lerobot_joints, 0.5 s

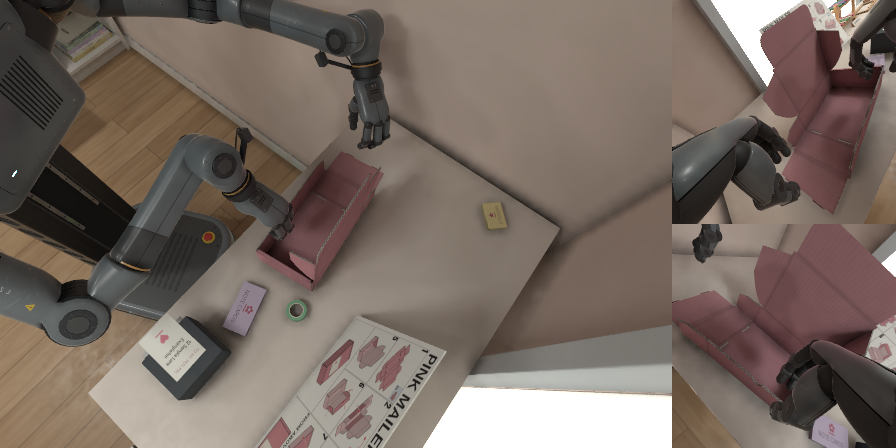R joints 39 16 -54 104 16 -103 78, 514 35 108, -18 5 -98, 96 -21 -19, 26, tips 16 26 124, 25 68 125, 6 68 125, -15 69 121. L joints 42 50 -28 77 84 -73 -28, 653 277 132, -14 -6 -99, -66 75 5, 37, tips 17 -20 124, 26 -73 125, 6 -73 125, -15 -73 121. Torso joints 616. Base. Camera 724 -257 878, -8 37 -92, 97 25 1
{"right_j1.pos": 38.7, "right_j2.pos": 16.1, "right_j3.pos": -54.1, "right_j4.pos": 104.0, "right_j5.pos": 16.0, "right_j6.pos": -102.9, "right_j7.pos": 78.3, "right_grip.pos": 27, "right_thumb_x.pos": 16.4, "right_thumb_y.pos": 25.6, "right_thumb_z.pos": 123.6, "right_index_x.pos": 25.4, "right_index_y.pos": 68.0, "right_index_z.pos": 124.9, "right_middle_x.pos": 5.6, "right_middle_y.pos": 68.5, "right_middle_z.pos": 124.8, "right_ring_x.pos": -14.5, "right_ring_y.pos": 68.5, "right_ring_z.pos": 121.1, "left_j1.pos": 42.2, "left_j2.pos": 50.1, "left_j3.pos": -27.6, "left_j4.pos": 76.7, "left_j5.pos": 83.7, "left_j6.pos": -73.2, "left_j7.pos": -28.3, "left_grip.pos": 38, "left_thumb_x.pos": 16.5, "left_thumb_y.pos": -19.9, "left_thumb_z.pos": 123.6, "left_index_x.pos": 25.9, "left_index_y.pos": -72.8, "left_index_z.pos": 124.8, "left_middle_x.pos": 5.6, "left_middle_y.pos": -73.2, "left_middle_z.pos": 124.6, "left_ring_x.pos": -14.9, "left_ring_y.pos": -73.3, "left_ring_z.pos": 121.2, "t1.pos": 616.1, "forward.pos": 0.0, "left.pos": 0.0, "turn_left.pos": 0.0}

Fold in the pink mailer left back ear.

{"right_j1.pos": 35.9, "right_j2.pos": 16.3, "right_j3.pos": -56.9, "right_j4.pos": 100.4, "right_j5.pos": 13.0, "right_j6.pos": -97.1, "right_j7.pos": 79.9, "right_grip.pos": 13, "right_thumb_x.pos": 16.4, "right_thumb_y.pos": 32.0, "right_thumb_z.pos": 123.6, "right_index_x.pos": 24.2, "right_index_y.pos": 59.2, "right_index_z.pos": 124.9, "right_middle_x.pos": 5.6, "right_middle_y.pos": 59.8, "right_middle_z.pos": 124.8, "right_ring_x.pos": -14.3, "right_ring_y.pos": 60.9, "right_ring_z.pos": 121.1, "left_j1.pos": 42.2, "left_j2.pos": 50.1, "left_j3.pos": -27.6, "left_j4.pos": 76.7, "left_j5.pos": 83.7, "left_j6.pos": -73.2, "left_j7.pos": -28.3, "left_grip.pos": 38, "left_thumb_x.pos": 16.6, "left_thumb_y.pos": -19.9, "left_thumb_z.pos": 123.6, "left_index_x.pos": 26.2, "left_index_y.pos": -72.5, "left_index_z.pos": 124.9, "left_middle_x.pos": 5.6, "left_middle_y.pos": -73.3, "left_middle_z.pos": 124.5, "left_ring_x.pos": -14.5, "left_ring_y.pos": -73.4, "left_ring_z.pos": 121.1, "t1.pos": 616.1, "forward.pos": 0.1, "left.pos": 0.0, "turn_left.pos": 0.0}
